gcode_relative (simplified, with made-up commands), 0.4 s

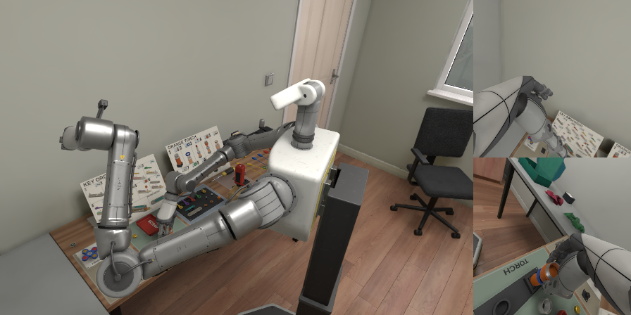R 559 61 100, 7 0 -100, -14 99 -1, 34, tips 14 25 134, 26 74 135, 7 76 134, -11 47 60. L 642 279 648, 27 -74 -62, -92 -38 5, 104, tips 9 10 133, 25 -112 135, 6 -113 135, -11 -113 131. Base. Camera -113 878 1152, 34 -77 -53, -90 -43 5

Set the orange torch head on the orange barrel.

T1 G91 G1 X0.6 Y2.2 Z0.4 A0.3 B0.1 C-45.1 S18.9
T1 M100 (thumb) -1.0 0.2 0.4
T2 G91 G1 X0.1 Y-0.4 Z0.0
